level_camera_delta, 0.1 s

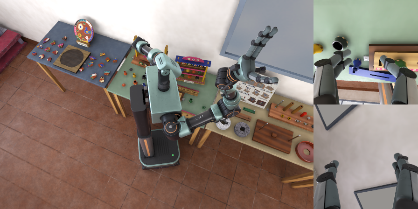R 312 465 379, 26 -93 -28, 4 -28 96, 126, tips 0 -75 146, 12 74 147, -12 74 147. L -101 1712 1142, -15 98 -14, 87 7 -48, 68, tips 0 43 146, 12 -42 147, -12 -42 147. Base. Camera 2553, -2 90 44, 100 3 0

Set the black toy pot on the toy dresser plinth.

R500500500 L462510527507473497501t500500500i500499500m500499500 B500500500
